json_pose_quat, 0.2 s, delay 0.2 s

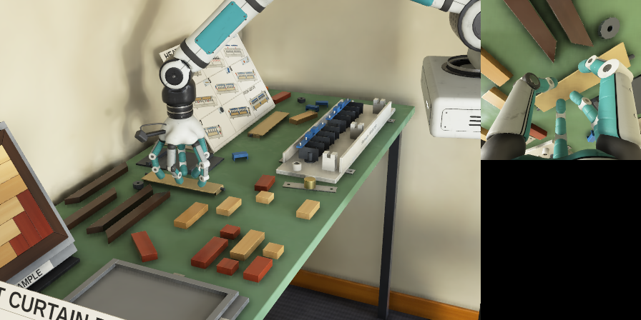R 702 58 43, 0 0 -100, -26 -96 0, 32, tips 0 -22 147, 54 -17 146, 14 20 147, -14 20 147, -55 -18 146. Base. Camera 284 1420 688, 19 -90 -40, -98 -19 -3
{"arm": {"position": [0.702, 0.058, 0.043], "rotation": [0.002, 0.991, -0.132, -0.002], "gripper": 0.032, "thumb": [0.000, -0.022, 0.147], "index": [0.054, -0.017, 0.146], "middle": [0.014, 0.020, 0.147], "ring": [-0.014, 0.020, 0.147], "little": [-0.055, -0.018, 0.146]}, "base": [0.000, 0.000, 0.000]}

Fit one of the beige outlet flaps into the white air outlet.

{"arm": {"position": [0.702, 0.056, 0.042], "rotation": [0.002, 0.991, -0.133, -0.001], "thumb": [0.000, -0.023, 0.147], "index": [0.053, -0.018, 0.147], "middle": [0.015, 0.021, 0.148], "little": [-0.054, -0.018, 0.146]}}
